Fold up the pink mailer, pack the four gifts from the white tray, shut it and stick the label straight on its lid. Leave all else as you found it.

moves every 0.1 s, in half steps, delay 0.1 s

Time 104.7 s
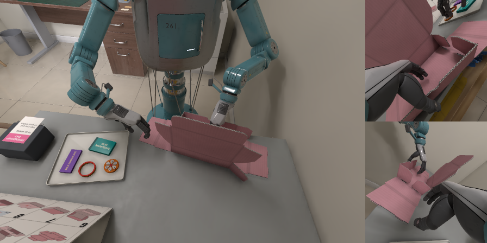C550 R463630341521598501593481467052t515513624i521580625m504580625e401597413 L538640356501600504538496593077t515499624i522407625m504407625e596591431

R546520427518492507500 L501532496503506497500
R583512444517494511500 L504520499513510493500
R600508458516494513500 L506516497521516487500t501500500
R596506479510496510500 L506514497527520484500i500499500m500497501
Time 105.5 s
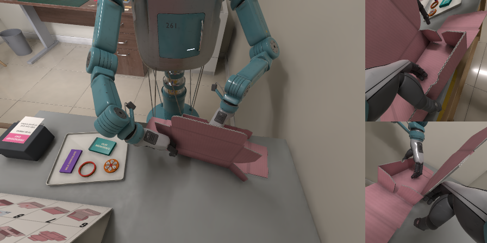C550 R489634330511597520596495473052t515513624i521580625m504580625e431587387 L539641353514597519555476580076t516499624i521408625m504409625e590586421

R501502507 L506516500528520480500
R466500498499502499500 L507520504522514486500t499500500
R429500498494504497500 Lt498498500i501498500
R411500514487506496500 Lt497497500m501496500
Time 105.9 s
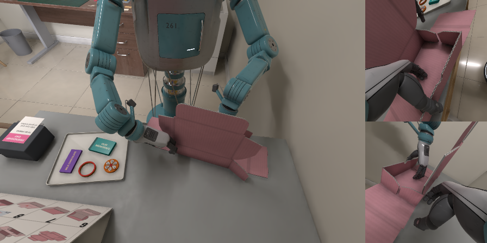C550 R486634331512598519596494472052t515513624i521580625m504580625e428590390 L539639352523593528561464571080t518502624i520407626m504407626e584581413

R411500531482510493500 Lt496496501
R413502540480512492500 Li502498500
R418504538482512493500 Lt495495501
R449504523487506496500 Li502499500
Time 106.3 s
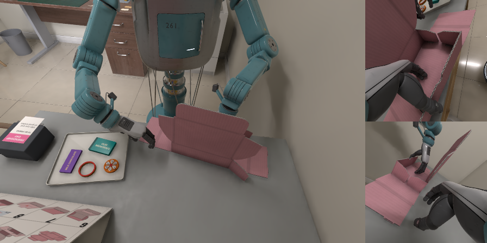C550 R467634337517598504593485466052t515513624i521580625m504580625e410595403 L539639352524593527560464571081t517502624i520407626m504407626e584581413

R482502507496502499500 Lt495494500
Lt496494500m501498500
Lt495493500i502500500
R500504506500502500500
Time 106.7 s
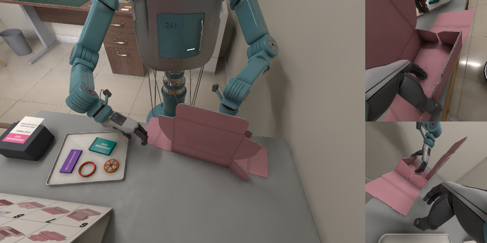C550 R463634339519598500592482465052t515513624i521580625m504580625e403596410 L539639352524593527560464571079t516501624i520406625m504406626e584581413

R493510544497508497500 L506526508507500496500i503500500
R487514588493514493500 L506526511506498497500t495493500
R483516612490518490500 L506526511504496499500
R484516616490518490500 L506526511504496499500m499498499
